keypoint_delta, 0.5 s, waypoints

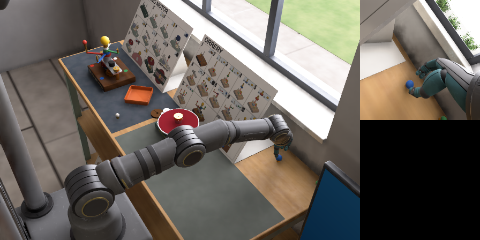R 343 992 957, 0 100 0, 67 0 74, 35, tips 13 15 104, 20 62 105, 6 63 105. Base. Camera 1043, 0 66 75, 100 0 0

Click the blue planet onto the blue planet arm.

R500527500505501505495501495t500505500i500497500m500496500 B500499500
